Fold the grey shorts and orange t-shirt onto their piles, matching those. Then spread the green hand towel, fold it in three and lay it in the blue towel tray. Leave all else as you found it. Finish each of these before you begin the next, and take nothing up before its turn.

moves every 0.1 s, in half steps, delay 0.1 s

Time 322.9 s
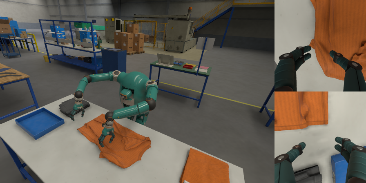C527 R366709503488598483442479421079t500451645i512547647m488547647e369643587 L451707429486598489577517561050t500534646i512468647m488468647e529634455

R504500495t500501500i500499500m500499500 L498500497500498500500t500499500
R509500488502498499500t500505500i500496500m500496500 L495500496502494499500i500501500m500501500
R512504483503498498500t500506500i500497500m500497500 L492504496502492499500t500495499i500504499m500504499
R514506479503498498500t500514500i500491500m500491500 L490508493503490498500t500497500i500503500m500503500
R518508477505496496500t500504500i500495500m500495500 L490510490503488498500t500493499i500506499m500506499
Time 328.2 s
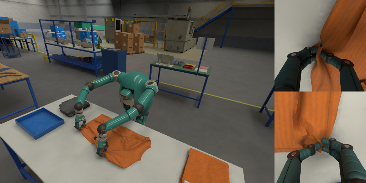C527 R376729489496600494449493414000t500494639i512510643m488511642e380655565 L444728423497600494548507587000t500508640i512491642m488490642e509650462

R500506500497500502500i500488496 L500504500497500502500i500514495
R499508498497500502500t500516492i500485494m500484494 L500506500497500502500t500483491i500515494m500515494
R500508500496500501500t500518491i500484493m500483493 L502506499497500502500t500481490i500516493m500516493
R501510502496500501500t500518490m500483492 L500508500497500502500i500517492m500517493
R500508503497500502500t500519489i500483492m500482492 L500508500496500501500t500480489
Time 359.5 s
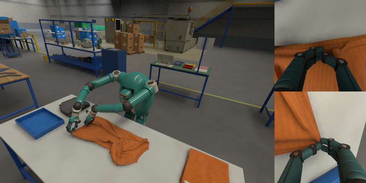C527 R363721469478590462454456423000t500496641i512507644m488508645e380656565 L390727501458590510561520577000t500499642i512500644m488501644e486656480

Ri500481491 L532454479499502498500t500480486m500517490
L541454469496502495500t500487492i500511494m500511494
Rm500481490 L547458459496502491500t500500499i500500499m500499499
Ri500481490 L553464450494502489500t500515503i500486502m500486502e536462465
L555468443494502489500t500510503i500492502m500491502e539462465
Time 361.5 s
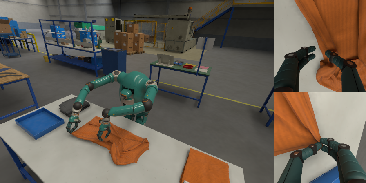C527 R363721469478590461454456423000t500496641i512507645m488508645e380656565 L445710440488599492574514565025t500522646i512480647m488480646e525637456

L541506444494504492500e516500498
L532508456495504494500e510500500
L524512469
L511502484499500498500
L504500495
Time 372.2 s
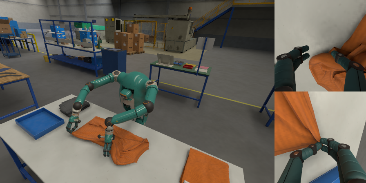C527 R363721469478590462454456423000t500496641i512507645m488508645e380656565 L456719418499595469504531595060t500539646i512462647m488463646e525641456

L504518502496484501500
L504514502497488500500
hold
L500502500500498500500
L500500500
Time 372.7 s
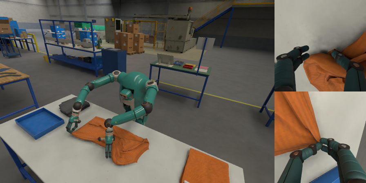C527 R363721469478590462454456423000t500496641i512507645m488508645e380656565 L457723419503594466494534594060t500539646i512462647m488463646e524643457

hold
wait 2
L500506500
L503512500
L501514502
L500510500
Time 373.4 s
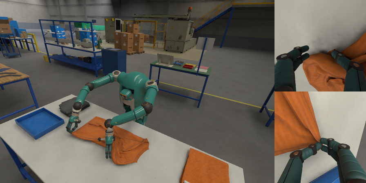C527 R363721469478590462454456423000t500496641i512507645m488508645e380656565 L458724419503594466493534594059t500539646i512462647m488463646e524644457

L500508500
hold
Lt500502500
hold
Lt500503500
Lt500503501
Lt500504501
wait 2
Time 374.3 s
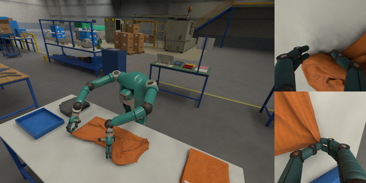C527 R363721469478590462454456423000t500496641i512507645m488508645e380656565 L458725419503594466493534594059t500538645i512462647m488463646e524644457

L502506499498500501500t500504501
L500508500
L496506495497500500500t500504501
L490504487t500505501
L488502481
L488502481
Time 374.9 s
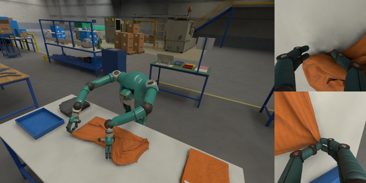C527 R363721469478590462454456423000t500496641i512507645m488508645e380656565 L456724418502594466493534594060t500540646i512462647m488463646e522645457

L490500483
L488500484
L487498482t500501500
L487498480t500499500
L486498481
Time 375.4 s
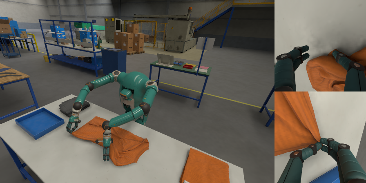C527 R363721469478590462454456423000t500496641i512507645m488508645e380656565 L453724413502594466493534594063t500542646i512462647m488463646e518646458

L487498482
L488500484t500498500
L490502483
L491502482
L491504482
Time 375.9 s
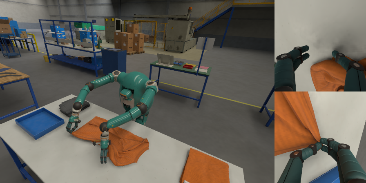C527 R363721469478590462454455423000t500496641i512507645m488508645e380656565 L450724408502594465493535594061t500540646i512462647m488463646e512648461

L492502486
hold
hold
hold
L500494503502504499500
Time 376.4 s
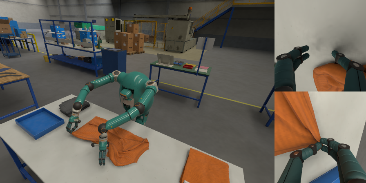C527 R363721469478590462454455423000t500496641i512507645m488508645e380656565 L449724406502594465493535593061t500540646i512462647m488463646e510649462

L501486504503510500500
L500476507506516501500
L503472510507520500500
L501476514507522500500t500496499i500503500m500503500
L499480516508526497500
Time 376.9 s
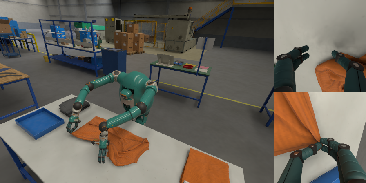C527 R363721469478590461454455423000t500496641i512507645m488508645e380656565 L449718408498595469506531595061t500540646i512462647m488463646e515645459

L499486518508528497500t500494499i500505500m500505500
L500488517508528497500t500485497i500512498m500512498
L500492517508528497500t500498500i500502500m500501500
L499492518508528497500t500490499i500509499m500508499
L500494520508528497500t500502502i500500501m500500501
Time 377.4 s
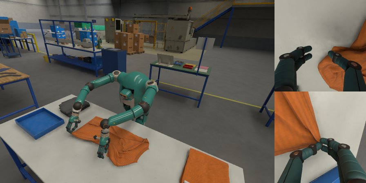C527 R363721469478590462454456423000t500496641i512507645m488508645e380656565 L449715413494597477531524592042t500529644i512470646m488470646e519643458

L498496521506528498500t500494499i500505499m500505499
L498496521506528498500t500500501i500501501m500501501e508492497
L498496521508526497500t500494498i500505499m500505499
L498496521508524497500t500499501i500502501m500502501
L499498518506524498500t500494499i500504499m500504499
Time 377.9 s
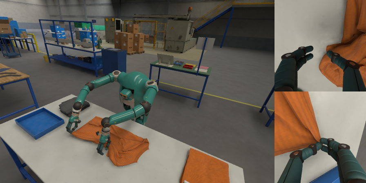C527 R363721469478590462454456423000t500496641i512507645m488508645e380656565 L448714419491598485554517582033t500524644i512475646m488475646e521642457

L499500516504518499500t500486496i500511497m500511497
L498500511503512498500t500498500i500502500m500502500
L499500506502506499500t500492498i500508499m500507499
Lt500509503i500495502m500495502
Lt500507502
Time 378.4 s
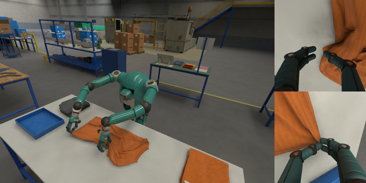C527 R363721469478590462454456423000t500496641i512507645m488508645e380656565 L448713422491599489564514575017t500516643i512482645m488482645e521642457

hold
Lm500498501
L500502500
L501506502502498499500
L502510503503496498500
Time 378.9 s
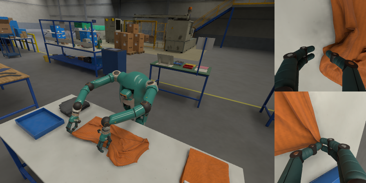C527 R363721469478590462454456423000t500496641i512507645m488508645e380656565 L448714422491599489564514575030t500524645i512477646m488477647e521643457

L504516502503494498500t500496499i500503499m500504499
L505522504505490496500t500498500i500503500m500503500
L507528502506488495500t500493498i500506498m500506498
L507528502506488495500t500500501i500501501m500501500
L507528502505488496500t500493498i500505499m500506498
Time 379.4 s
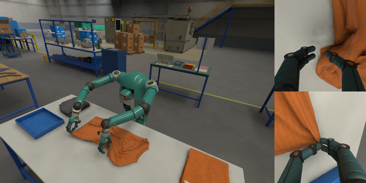C527 R363721469478590462454456423000t500496641i512507645m488508645e380656565 L450719423495600493558508581022t500520644i512481646m488481646e518646458

L508528501503490498500t500502501i500499501m500498501
L507528500502494499500t500502501m500498501
L506524501502496499500
L503518500500496500500
L503514500500496500500i500499500
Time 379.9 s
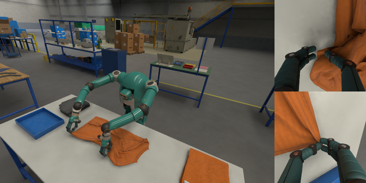C527 R363721469478590462454456423000t500496641i512507645m488508645e380656565 L451726423497600496552505585023t500521645i512481646m488480647e517650459

L503508500
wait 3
L502504499t500501500
L502506499
Lt500502501
hold
hold
Lt500503501
hold
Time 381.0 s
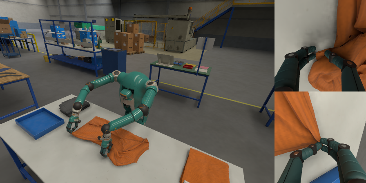C527 R363721469478590462454456423000t500496641i512507645m488508645e380656565 L451727423497600496551505586023t500520645i512480646m488480647e517651459

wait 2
L502506499502500496500t500503501
L502508499505500494500
L500510500510500493500
L502508499512500493500
L502506499509500496500t500499500i500501499m500502499
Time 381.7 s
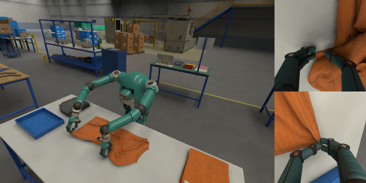C527 R363721469478590462454456423000t500496641i512507645m488508645e380656565 L452728423502600503551497586023t500520645i512480646m488480647e511652462

L501506502505500496500t500492498i500506498m500507498
Lt500484494i500512496m500512496
L501504502t500476489i500518493m500519493
Lt500476487i500520492m500520492
L500500500t500483491i500516494m500516494
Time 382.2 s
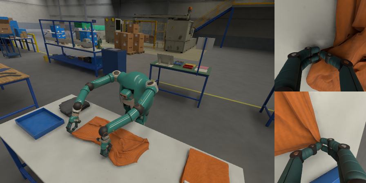C527 R363721469478590462454456423000t500496641i512507645m488508645e380656565 L452728423504600505551494586000t500503639i512495641m488492643e509653463

L501502502t500486492m500516493
L501506502m500516493
L501508502502500499500t500485492i500511496m500517493
L500508503i500511495m500517492
L501508504t500484491m500518492
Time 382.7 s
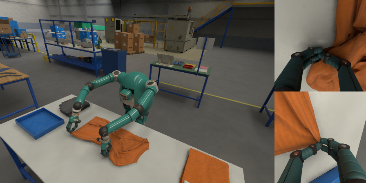C527 R363721469478590461454455423000t500496641i512507645m488508645e380656565 L452729423504600505551494586000t500502639i512498642m488492644e508653463

Li500512494
hold
Lt500484490m500519491
L502506503
hold
L501506502
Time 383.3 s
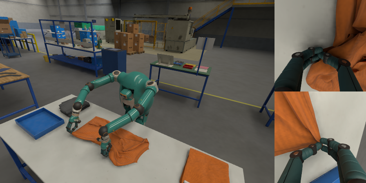C527 R363722469478590462454456423000t500496641i512507645m488508645e380656565 L452728424504600505551494586000t500502639i512498642m488492644e509653463

hold
Lt500483490
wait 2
Li500512494
L501504502m500520491
L500500500498500501500
L499496498495500504500i500513493
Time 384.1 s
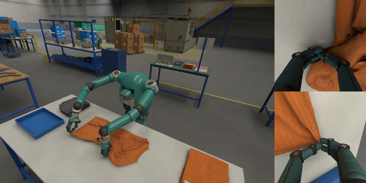C527 R363721469478590462454456423000t500496641i512507645m488508645e380656565 L452728424504600505551494586000t500502640i512498642m488492644e510653463

L499488496492500506500t500482489
L500482493490500507500m500520490
L498480494490500507500i500513493
L498480494490500507500
L500478493489502508500i500514493
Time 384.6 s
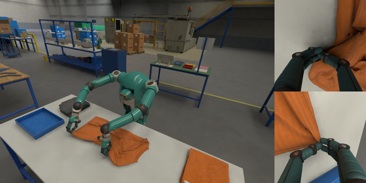C527 R363721469478590461454455423000t500496641i512507645m488508645e380656565 L452725422498600497551504586000t500502640i512498642m488493645e517649459

L498480494489502508500t500482489
L498482494489500506500m500521489
L499484496491500504500t500481488
L499488496494500505500i500514492
L499494498
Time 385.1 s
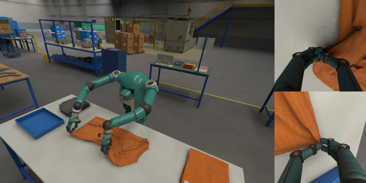C527 R363721469478590461454455423000t500496641i512507645m488508645e380656565 L451719420492599487551515585000t500501641i512499643m488493645e523646457

L500498500498500501500
hold
hold
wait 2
L500496497498500501500
L501490492497500502500
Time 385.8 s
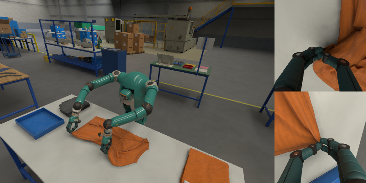C527 R363721469478590462454456423000t500496641i512507645m488508645e380656565 L451719420491599486551517585000t500501641i512499643m488493645e524646457

L500482487495500504500
L502478486492500503500
L502472483491500504500
L503470480491498504500
L503470480491498504500
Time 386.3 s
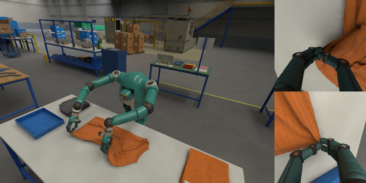C527 R363721469478590461454456423000t500496641i512507645m488508645e380656565 L452713416488597479550524583000t500501641i512499643m488493645e527643456

L506472478491500504500e515478496
L506470478492500506500
L506470481492500506500
L507470480491500504500
L507470480492500503500
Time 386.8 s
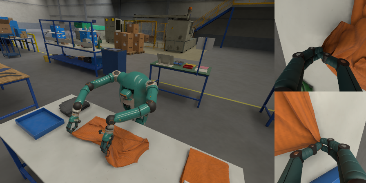C527 R363721469478590462454456423000t500496641i512507645m488508645e380656565 L453705411483594472548533581000t500501640i512499643m488493645e532638455

L506470478494500505500
L507472480494500505500
L510474480492500503500
L508476481494500502500
L505482486495500504500
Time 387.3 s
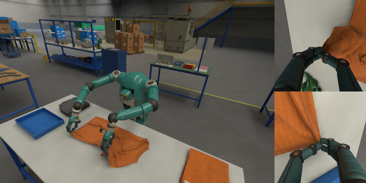C527 R363721469478590462454456423000t500496641i512507645m488508645e380656565 L455697405480592465547540579000t500501640i512499643m488493645e535635455

L506488491497500502500
hold
hold
hold
hold
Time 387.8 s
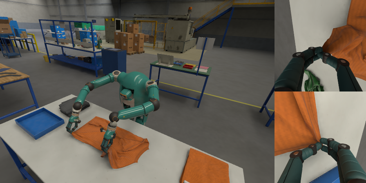C527 R363721469478590462454456423000t500496641i512507645m488508645e380656565 L456695403479591464546542578000t500501640i512499643m488493645e536634455

hold
L500500500
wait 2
L499498496498500501500
R500498500 L500494490497500502500
R500496500 L504492485494500502500
R500494500 L503490480494500502500
R501492502503500500500 L503490478494500505500
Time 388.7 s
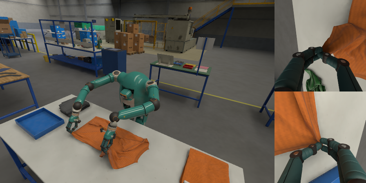C527 R363721469478590462454456423000t500496641i512507645m488508645e380655565 L456693400477589461546545577000t500501640i512499643m488493645e537634455

R501492502 L504490475494500505500
R501492502 L504492472492500503500
R501492502 L501492472491500504500
R501492502 L501494474491500504500
R501492502 L502496473492500506500
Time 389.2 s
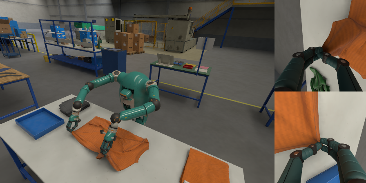C527 R364718469478590463454456423000t500496641i512507645m488508645e380654565 L456691393473585455544553573000t500501640i512499643m488493645e538635454

R501492502502500499500 L501496472492500506500
R501490502 L501496472491500504500
R502492503502500499500 L501498474491500504500
R501494504 L502500476492500503500
R500494503 L501500482495500504500
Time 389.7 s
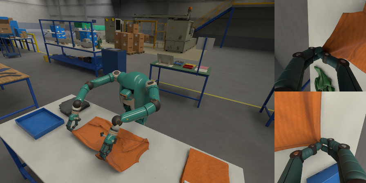C527 R364716470478591464454458422000t500496641i512507645m488508645e379653565 L457690385470580448541560569000t500501640i512499643m488493645e538636454

L500500487495500504500
R500498500
hold
hold
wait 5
R501504502 L506496508503502498500
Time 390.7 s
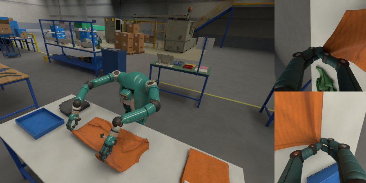C527 R364716470478591464454458422000t500496641i512507645m488508645e379653565 L457690384468579447540562568000t500501640i512499643m488493645e538637454

R501508502 L512492519506502495500e510482500
R501512502 L519486528510502493500
R501514502 L523484538512502493500
R502516503498500501500e500500503 L528486544516504491500
R502510503e496498505 L530486550517504490500
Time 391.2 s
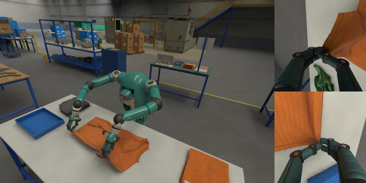C527 R364718471478591464454458422000t500496641i512507645m488508645e379654566 L461687391472584454544554571000t500501640i512499643m488493645e544632455

R502502506497500502500 L531486551516504491500
R504504509 L533492553516504491500i500515492
R506498508498500501500 L533492553516506491500
R508498511497500502500 L531494554514506489500
R508500514 L531496554514504489500
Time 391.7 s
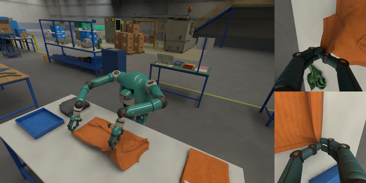C527 R366719472477589462454455423000t500496641i512507645m488508645e377654569 L470685406478592468552539576000t500501640i512499643m488493645e552628456

R507500512497500500500 L530498553516504491500
R506500511497500500500 L530506550512504493500e525486506
R506502511497500502500 L529516548510504493500
R507500510 L526522548510504493500
R507504510498500501500 L526534548510504493500
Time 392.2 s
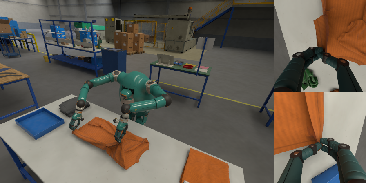C527 R367719476475588459455452425000t500496641i512507645m488508645e376654573 L479687420484596478558527577000t500501640i512499643m488493645e559626457

R504502509 L526538548508504494500
R504502509498500501500 L526540548508504494500
R506500511 L525538546508504494500
R507502510497500500500 L524538545508504494500
R506502508496500501500 L524538545506502495500
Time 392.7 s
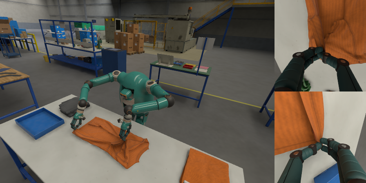C527 R369720478474587458456451425000t500496641i512507645m488508645e374654576 L486697433489598486562518577000t500501640i512499643m488493645e564628458

R504504509 L524538545505502496500
R504504509498500501500 L524538545505502496500
R503504508498500501500 L523540543506504495500e512504503
R505504506498500501500 L520538540506504495500
R505504506498500501500 L517534535
